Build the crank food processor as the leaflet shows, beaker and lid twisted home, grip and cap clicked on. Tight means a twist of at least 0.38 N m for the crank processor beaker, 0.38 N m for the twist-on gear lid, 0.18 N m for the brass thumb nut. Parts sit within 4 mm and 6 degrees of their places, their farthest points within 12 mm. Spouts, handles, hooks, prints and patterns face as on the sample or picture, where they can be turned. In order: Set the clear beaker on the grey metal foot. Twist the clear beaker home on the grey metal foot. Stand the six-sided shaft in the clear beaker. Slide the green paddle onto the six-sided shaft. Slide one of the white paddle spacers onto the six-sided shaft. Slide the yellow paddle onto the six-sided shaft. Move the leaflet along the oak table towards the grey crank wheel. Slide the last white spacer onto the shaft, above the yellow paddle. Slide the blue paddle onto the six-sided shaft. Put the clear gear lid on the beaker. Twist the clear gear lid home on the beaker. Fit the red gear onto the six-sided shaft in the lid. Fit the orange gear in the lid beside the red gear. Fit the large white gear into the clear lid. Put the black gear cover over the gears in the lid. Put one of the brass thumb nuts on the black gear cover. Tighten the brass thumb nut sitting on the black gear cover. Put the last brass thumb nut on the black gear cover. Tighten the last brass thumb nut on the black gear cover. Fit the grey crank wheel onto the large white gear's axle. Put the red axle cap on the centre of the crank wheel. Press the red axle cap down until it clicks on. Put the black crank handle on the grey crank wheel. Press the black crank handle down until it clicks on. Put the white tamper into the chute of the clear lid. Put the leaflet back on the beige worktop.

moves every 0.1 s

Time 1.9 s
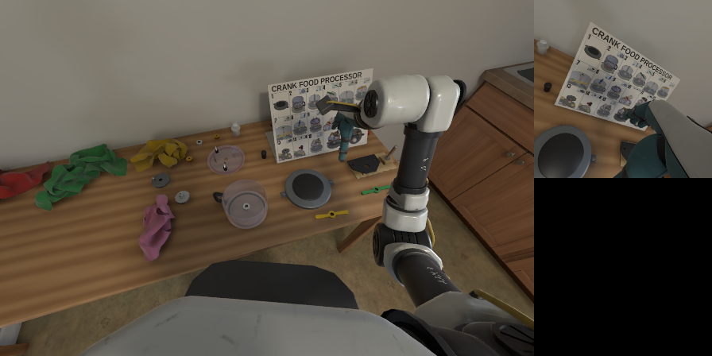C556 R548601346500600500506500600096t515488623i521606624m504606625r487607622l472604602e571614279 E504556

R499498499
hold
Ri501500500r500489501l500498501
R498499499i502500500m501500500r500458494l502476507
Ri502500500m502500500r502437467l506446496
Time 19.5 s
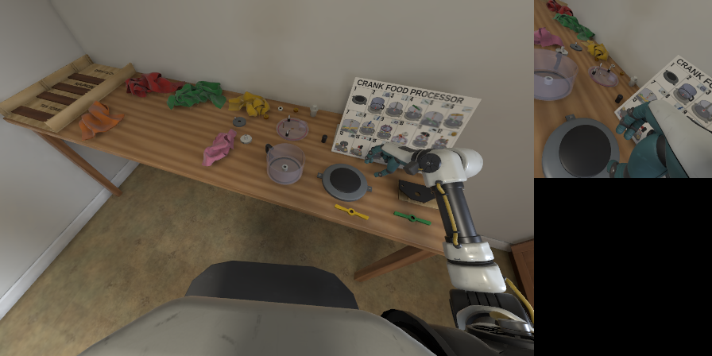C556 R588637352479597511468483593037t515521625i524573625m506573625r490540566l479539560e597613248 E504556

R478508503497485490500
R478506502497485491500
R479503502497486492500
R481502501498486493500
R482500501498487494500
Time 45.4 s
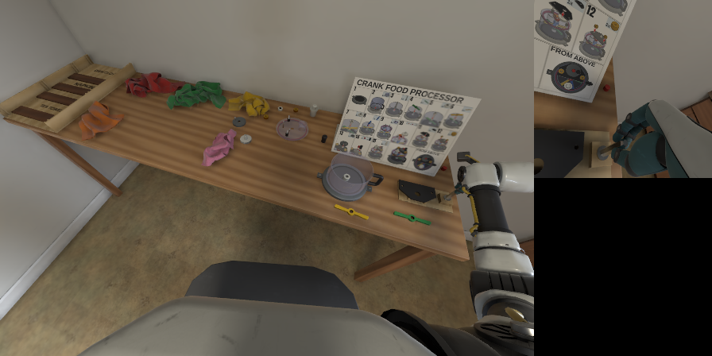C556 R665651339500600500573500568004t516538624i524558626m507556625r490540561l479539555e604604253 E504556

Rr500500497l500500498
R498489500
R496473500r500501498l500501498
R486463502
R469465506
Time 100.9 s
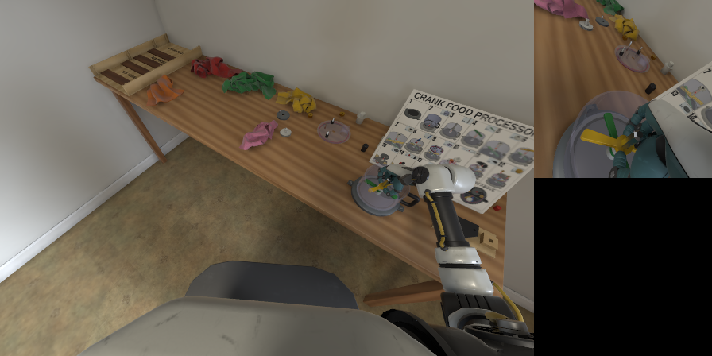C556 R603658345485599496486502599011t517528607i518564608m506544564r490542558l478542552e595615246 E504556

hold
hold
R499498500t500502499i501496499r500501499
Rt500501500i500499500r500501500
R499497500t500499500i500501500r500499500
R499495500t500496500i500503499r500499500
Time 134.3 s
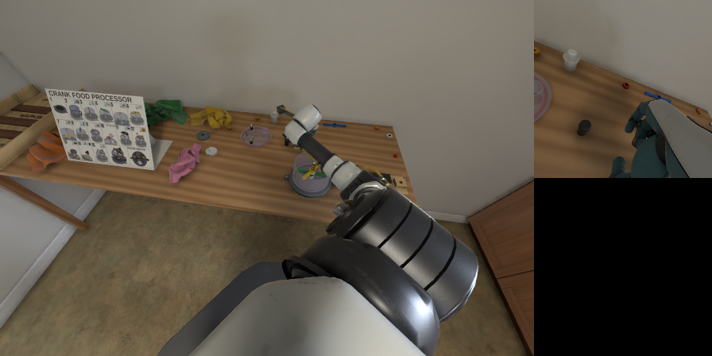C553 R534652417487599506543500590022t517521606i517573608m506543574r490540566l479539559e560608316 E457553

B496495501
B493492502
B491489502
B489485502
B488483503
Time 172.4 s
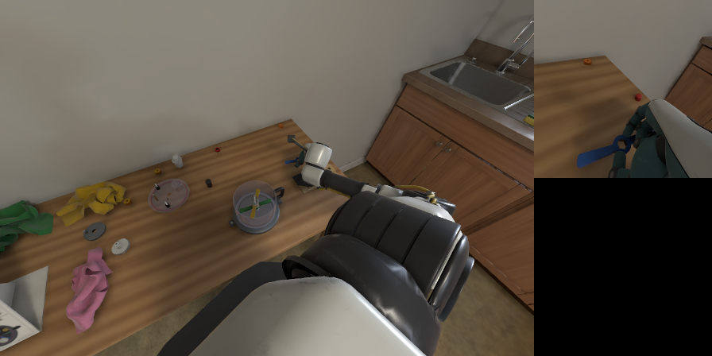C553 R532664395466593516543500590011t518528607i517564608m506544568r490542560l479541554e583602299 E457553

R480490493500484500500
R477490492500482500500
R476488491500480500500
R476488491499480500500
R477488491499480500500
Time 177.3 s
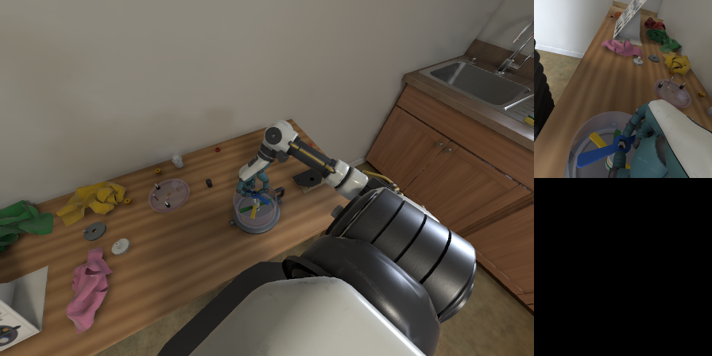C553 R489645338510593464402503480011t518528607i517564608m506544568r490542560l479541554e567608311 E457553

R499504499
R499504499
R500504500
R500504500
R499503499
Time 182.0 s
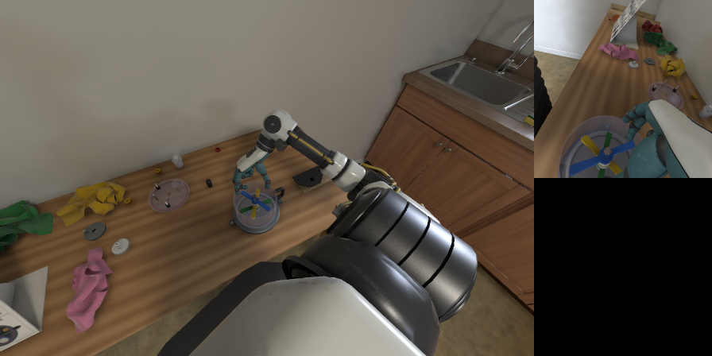C553 R488638342510593464402503480081t517495624i521601625m505582624r490540566l479539559e565606315 E457553

Rt498493499i503505499m501524501
Rt498497499
hold
hold
hold
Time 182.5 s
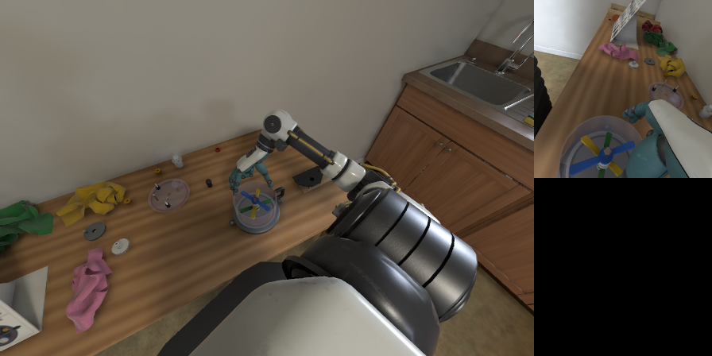C553 R488638342510593464402502480096t515488623i524606624m506606625r490540566l479539559e565606315 E457553

R485500503502501500500t500514501i500488501m500491500
R469502508504503501500t500518501i500484501m500487500
R455503511506504502500t500516501i500486500m500487500
R450504512507504501500t500513500i500488500m500488500
R448504513507504501500t500507500i500494500m500488500
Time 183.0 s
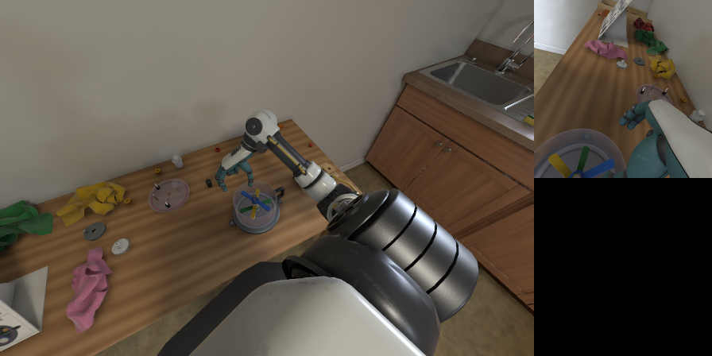C553 R472640347506595470401502485067t515507624i523588625m506591625r490540566l479539559e543618311 E457553

R448506513508504501500t500505500i500494500m500495500
R449508513508504501500m500495500
R450509512508504501500t500503500m500499500
R450510512508504501500t500501500m500498500
R450512513509505501500t500504500i500497500m500499500
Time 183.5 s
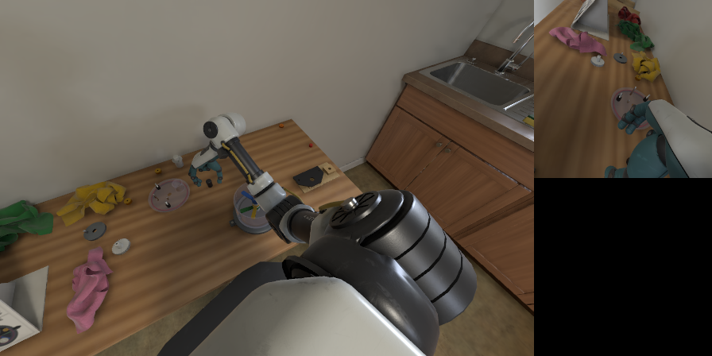C553 R446645354503598481400502492054t515513624i523582625m506583625r490540566l479539559e511621305 E457553

R451512513509505501500t500499500i500499500
R450512513508504501500
R450511513508504501500i500501500
R452511513509504501500
R458509511508504501500
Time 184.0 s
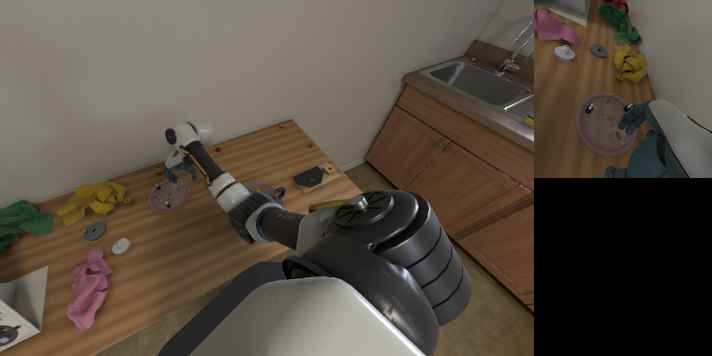C553 R420652361501600494400501500054t515512624i523581625m506582625r490540566l479539559e489613303 E457553

R467507508506504501500
R482503505
R494501502502501501500
hold
hold
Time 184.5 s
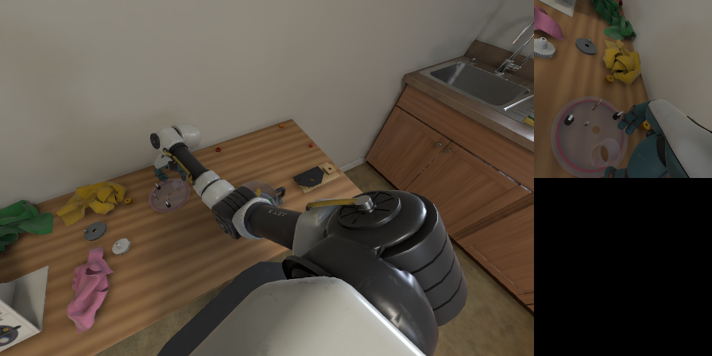C553 R411654364500600499400500503054t515512624i523581625m506582625r490540566l479539559e483608303 E457553

hold
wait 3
R501498498
hold
hold
hold
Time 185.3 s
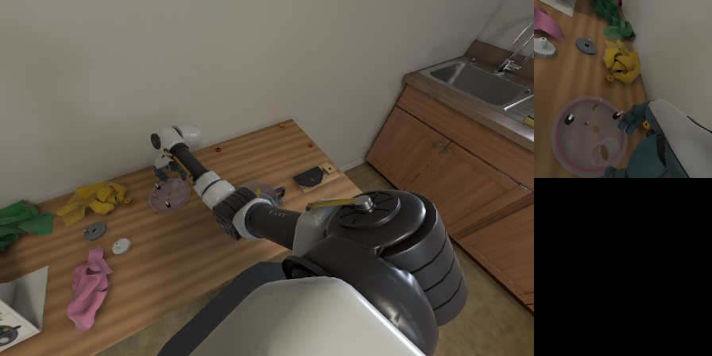C553 R411654364500600499400500503054t515512624i523581625m506582625r490540566l479539559e483608303 E457553

R500512498
R501524497501499499500
R501529497
R500523499501500500500
R500513499
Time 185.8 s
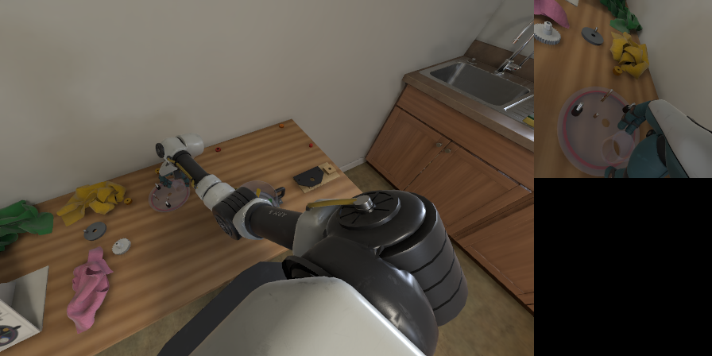C553 R412664363501600500400501502054t515512624i523581625m506582625r490540566l479539559e483608303 E457553

R501504499
hold
hold
hold
Rt500505500i500495500m500495500
hold
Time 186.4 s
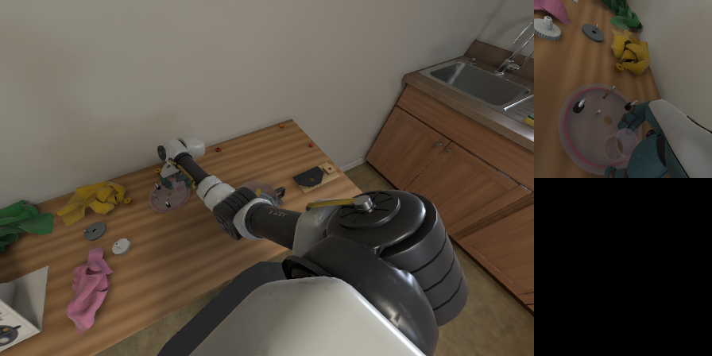C553 R412666364501600500400501502053t515513624i523580625m506581625r490540566l479539559e484608303 E457553

Rt500505500i500495500m500495500
Rt500504500i500495500m500495500
Rt500504500m500495500
Ri500496500m500495500
Rt500504500i500501500m500495500
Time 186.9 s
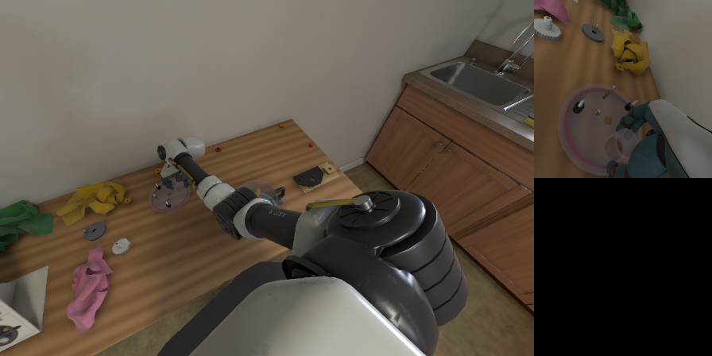C553 R412666364501600500400501502038t515520624i524573625m506572625r490540566l479539559e484608303 E457553

Rt500504500i500501500m500495500
Ri500497500m500498500
Rt501513498i499492499m500494498r500500498l500500498
Rt502523494i499488498m500490496r500500497
Rt502525493i499488497m500488495r500500497l501500497
Rt502523494m500488496r500500497
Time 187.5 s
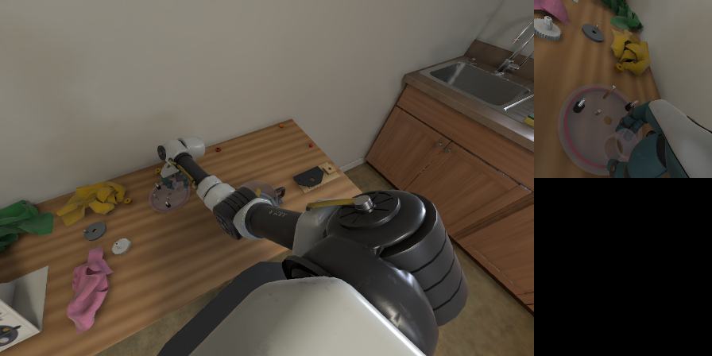C553 R412666363501600500400501502033t515522624i524572625m506570625r490540563l479539557e484608303 E457553

Rt501518496i499490498m500490497r500500497l501501498
Rr500500497l500500498
Rr500500497l500500498
Rl500500498
R500497498r500501497l500501498
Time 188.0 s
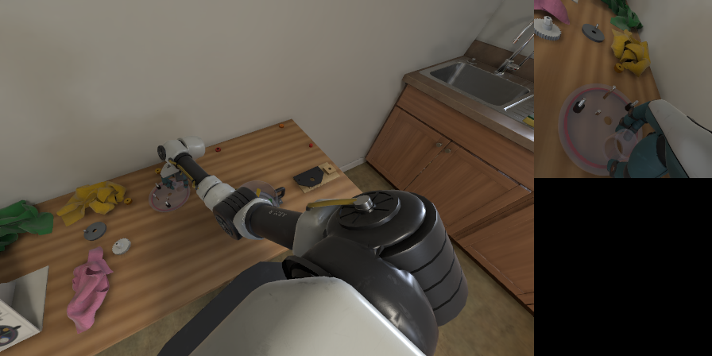C553 R412666364501600500400501502034t515522624i524571625m506570625r490540559l479540553e484608303 E457553

R501488495500502500500
R502479490500505500500
R504481485500510500500r500501499l500501499
R505488482500514500500
R506494482500515500500t501521495i498489498m500489497r500502499l500501499
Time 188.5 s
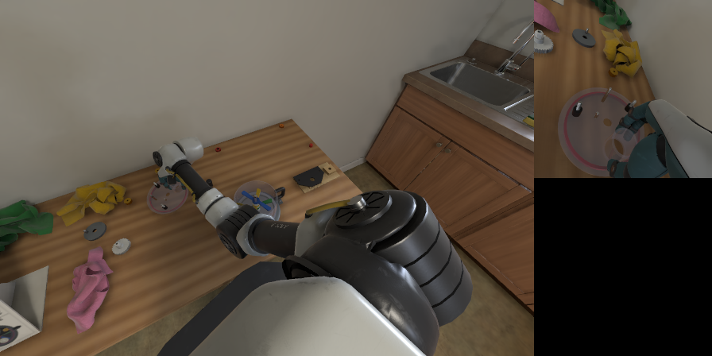C553 R414660358501600500402501518034t515522624i524571625m506570625r490542556l478542552e486615295 E457553

R505496485500513500500t502523493i498488497m500488496
R503498490500507500500t502526492i498486496m500487495
hold
Ri499487497
Rm499488496
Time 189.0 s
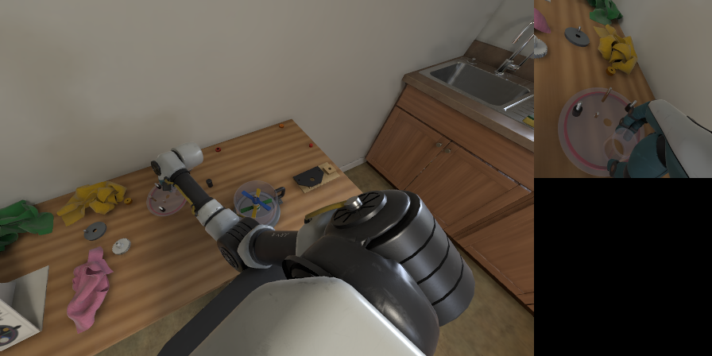C553 R415660355501600500404501527033t516522624i524571625m506570625r490543556l478542551e486618288 E457553

hold
B497502500
B489506500
B478512500
B468518499
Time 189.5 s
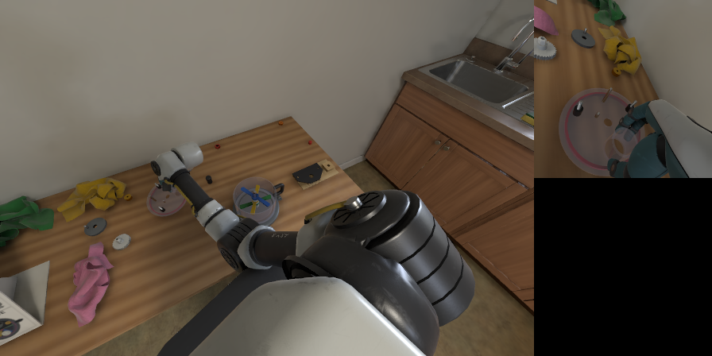C554 R415660353501600499404501527033t516523624i524571626m505570625r490543556l478542551e487618285 E457553

B459523499
B453527499
B451528499
B452527498
B456525499
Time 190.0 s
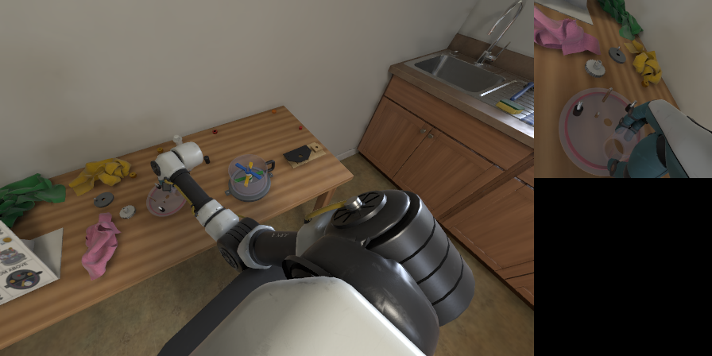C553 R415660355501600500404501526033t516523624i524571626m505570625r490543556l478542551e485618292 E457553

B462522499
B472516499
B482510499
hold
hold
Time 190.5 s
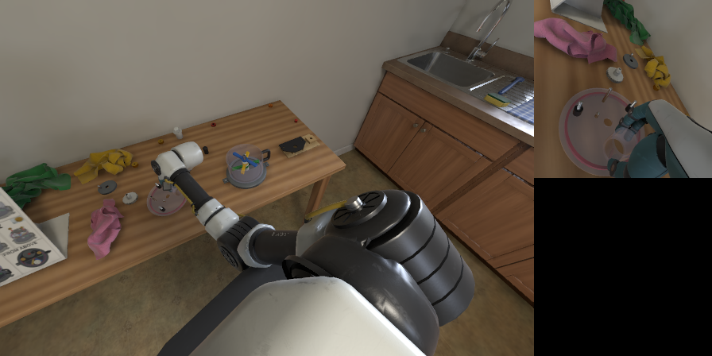C553 R414659356501600500404501527033t516523624i524571626m505570625r490543556l478542551e486618291 E457553

Ri498486496m501487496
hold
hold
hold
hold
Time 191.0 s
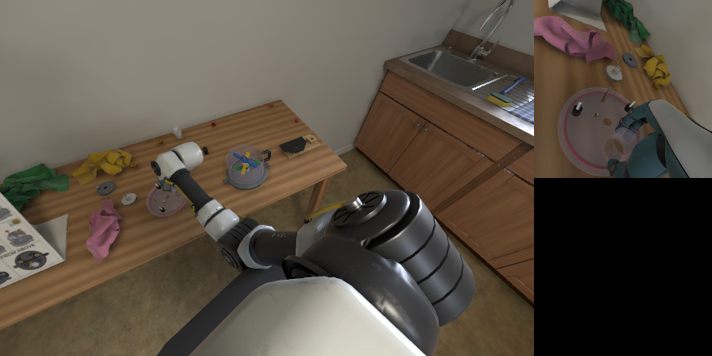C553 R415660355501600500404501526033t516523624i524571625m507570625r490543556l478542551e486618288 E457553

hold
hold
R514490504499506501500
R529480508499511501500
R542472512499516501500
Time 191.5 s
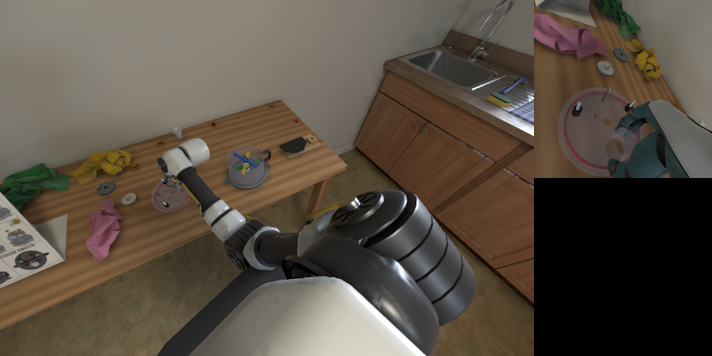C553 R423655357500600499407500536033t516523624i524571625m507570625r490543556l478542551e490620288 E457553

R546469513498518501500
R547468514498518502500
R547468515498518502500
R546469515498519501500
R547470515498519501500
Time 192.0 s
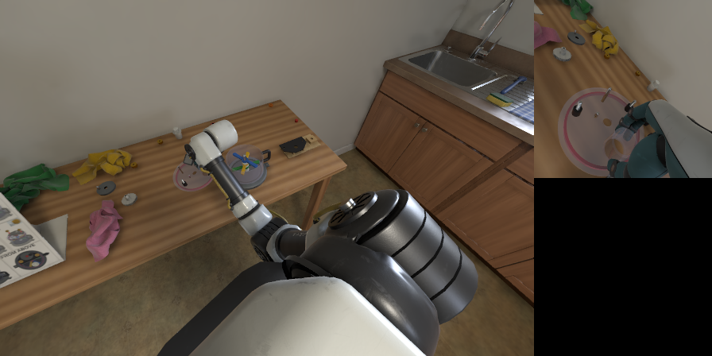C553 R446640366496600496424500565033t516523624i524571625m507570625r490543556l478542551e505626292 E457553

R549473515498519502500
R550478515498519502500
R549484515499519502500
R549488515499520502500
R548493515499520502500
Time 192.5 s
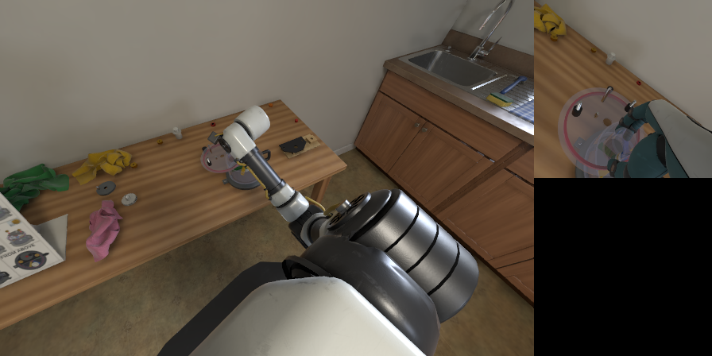C553 R472632374491600496451499587033t516523624i524571625m507570625r490543556l478542551e529626301 E457553

R548496515500519502500
R539502512500515502500
R529505508500511502500
R514504503500506501500
R504501500
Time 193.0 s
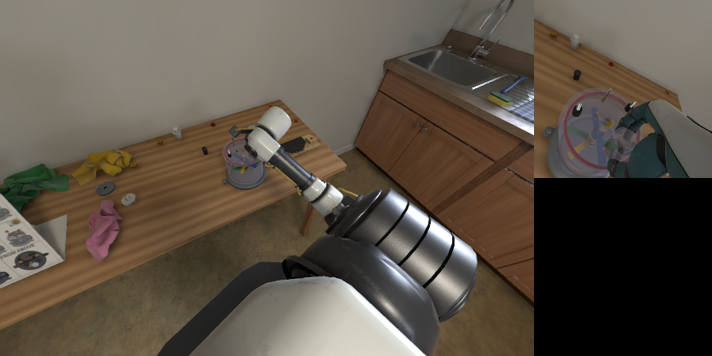C553 R486634379488599498470498595033t516523624i524571625m507570625r490543556l478542551e551620305 E457553

hold
hold
hold
R500499500
R500501500
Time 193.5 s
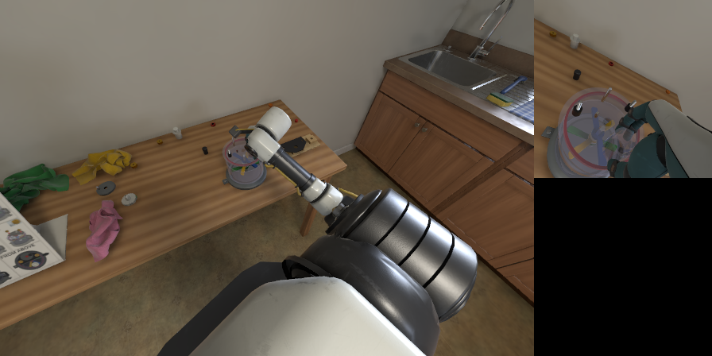C553 R487634379488599498469499595033t516523624i524571625m507570625r490543556l478542551e552620305 E457553

R500503499
R499504498500501500500
R499503499
R499503499
R500503499501500500500
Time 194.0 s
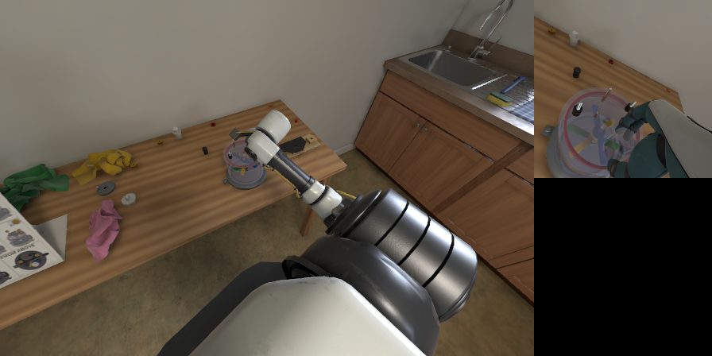C553 R487637379488599498470499595033t516523624i524571625m507570625r490543556l478542551e551621304 E457553

R500504499
R500504499t503525493
R499504499
R499503499
R499503499
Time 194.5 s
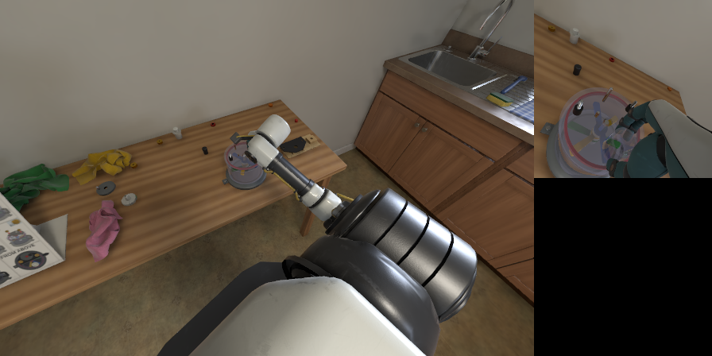C553 R487640379488599498470498595033t517522624i524571625m507570625r490543556l478542551e551622302 E457553

R499503499
R499504499
R499504499
R499504499
R500503499
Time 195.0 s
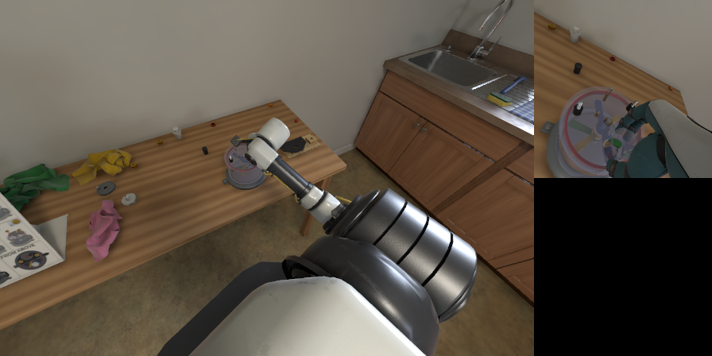C553 R487642380488599499470498595033t517522624i524570625m507569625r490543556l478542551e550623301 E457553

hold
R500501499
hold
Rt501526492m499489497
R499501498499501500500
R498501496499507500500
R496501494499513500500
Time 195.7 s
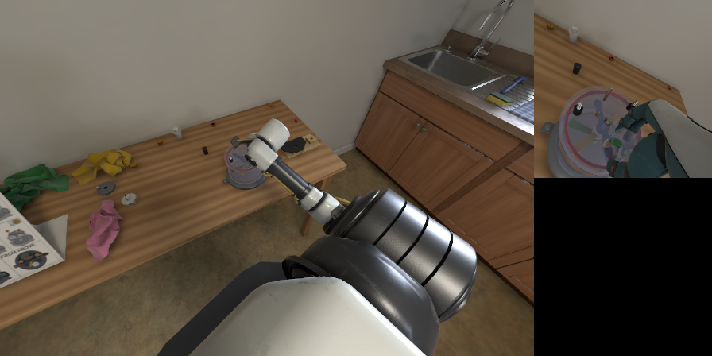C553 R486642379487599499473497596033t516522624i524570625m506569625r490543556l478542551e549624300 E457553

R495501493499517499500
R494501493499517499500
R494501493500517500500
R494501494500518500500
R494501494500518500500
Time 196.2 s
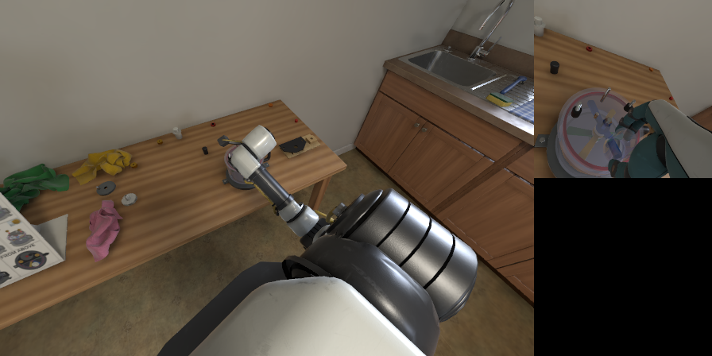C553 R484643377488599502502498600033t514523624i524571625m506570626r490543556l478542551e534629293 E457553

R493501494500518500500
R492501494500517500500t506525493m500486495
R492501494500517500500
R492501495500515500500
R493501496500514500500t508525493
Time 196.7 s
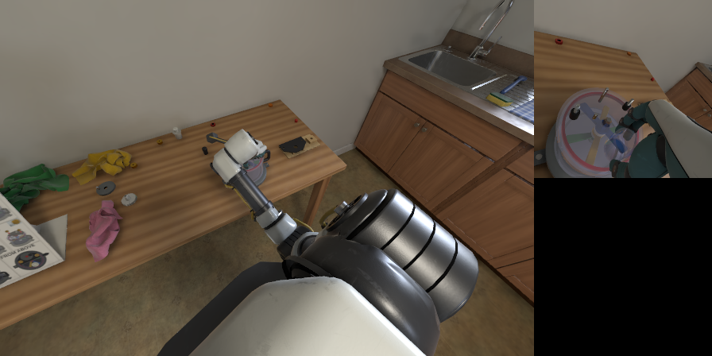C553 R482643375489599506531498595033t513523624i524571625m506571626r490543556l478542551e520630288 E457553

R494500497499510500500
R495500497500507500500
R496500498500504500500
hold
Rt510525493
